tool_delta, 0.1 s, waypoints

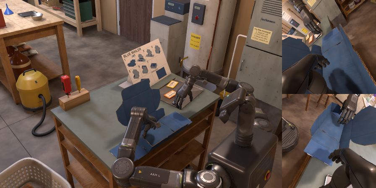R 297 943 1312, 17 98 11, -79 20 -57, 84, tips 15 -3 124, 21 96 125, 4 97 125, -12 97 122, -28 96 107. L 59 961 1063, -8 100 5, -56 0 -83, 84, tips 15 3 124, 21 -96 125, 4 -96 125, -13 -96 122, -28 -97 106. Base. Camera 1874, 1 55 83, 100 -2 0

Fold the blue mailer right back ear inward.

R500500500500500500499t500500500i500499500m500500500r500500500l500502500 L505493540501502500499t500500500m500500500r500500500l500500501 B500501500
